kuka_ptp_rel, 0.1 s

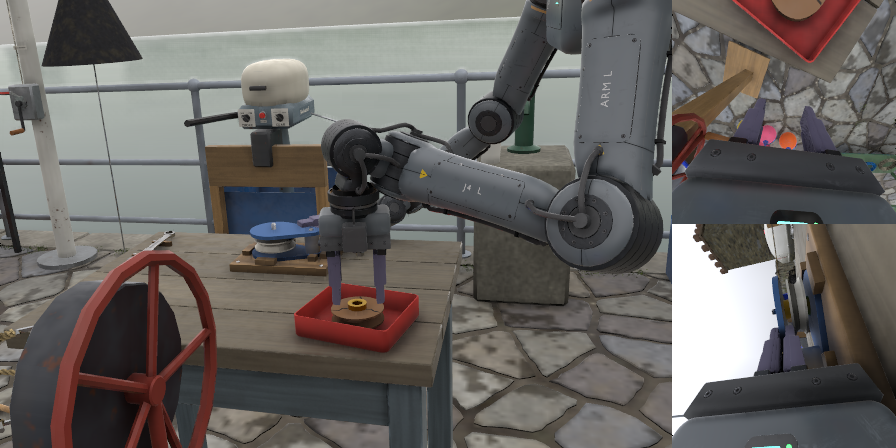R joints 17 13 16 34 -65 24 -118, 568 -236 71, 79 61 0, 0 0 -100, 8. L joints 0 25 -31 116 61 -114 75, 359 236 132, 0 0 -100, -99 -17 0, 50. Torso joints 613. Base. Camera 190 1068 507, 22 -93 -30, -98 -21 -6

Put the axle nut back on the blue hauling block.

R: GRIP(25.9)
